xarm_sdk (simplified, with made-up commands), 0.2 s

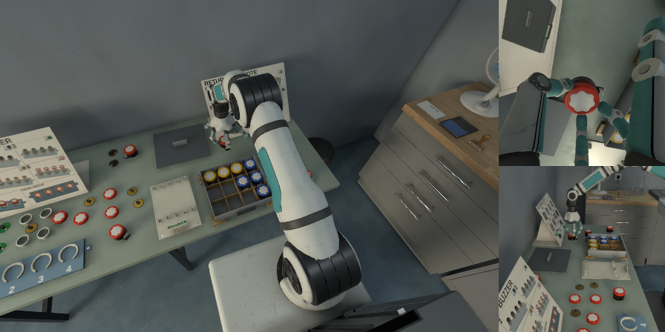R 728 37 894, 0 0 -100, -82 58 0, 51, tips 0 -33 147, 108 -35 134, 20 27 146, -20 27 147, -106 -34 135. Base. Camera 13 163 1687, 54 -19 -82, -33 -95 0
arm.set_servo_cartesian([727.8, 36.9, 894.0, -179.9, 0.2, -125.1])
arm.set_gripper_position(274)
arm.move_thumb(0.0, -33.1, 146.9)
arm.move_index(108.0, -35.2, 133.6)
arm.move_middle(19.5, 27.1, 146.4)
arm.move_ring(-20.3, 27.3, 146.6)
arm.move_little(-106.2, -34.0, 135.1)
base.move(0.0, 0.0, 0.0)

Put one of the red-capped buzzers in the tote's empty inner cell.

arm.set_servo_cartesian([689.9, 44.9, 906.0, -180.1, 0.6, -125.6])
arm.set_gripper_position(194)
arm.move_thumb(0.0, -30.8, 146.1)
arm.move_index(109.3, -35.6, 133.3)
arm.move_middle(19.0, 25.5, 146.1)
arm.move_ring(-19.2, 25.5, 145.9)
arm.move_little(-106.0, -33.8, 135.3)
base.move(0.0, 0.1, 0.0)
